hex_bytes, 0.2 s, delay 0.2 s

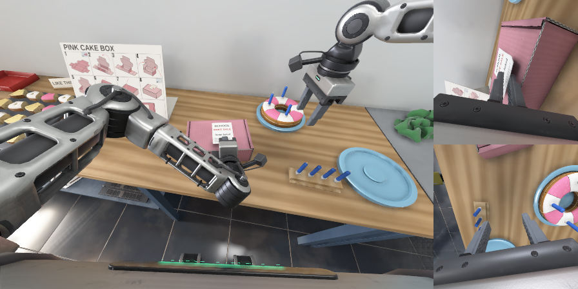R 261 282 335, 0 100 0, -4 0 100, 60. L 27 386 313, -3 37 93, 1 93 -37, 10. Base. Head 2 52. Camera 478, 0 79 62, 100 0 0

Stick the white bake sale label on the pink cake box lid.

80080080080080080074B8087F977A800800800E87800800800800800
